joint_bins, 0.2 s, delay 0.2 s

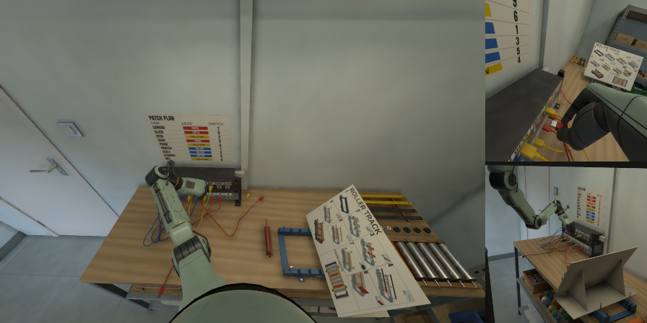R joints -35 38 70 -44 -112 118, 677 222 192, 34 -1 -94, -4 -100 0, 2, tips 20 41 148, 21 69 150, 8 54 75, -14 52 67. Torso joints 763. Base. Head 0 41. Camera 114 1 901, 75 0 -66, 0 -100 0

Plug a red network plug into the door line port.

128 129 126 128 129 129 0 127 126 129 127 130 129 128 128 128 128 128 128 128 128 128 128 128 128
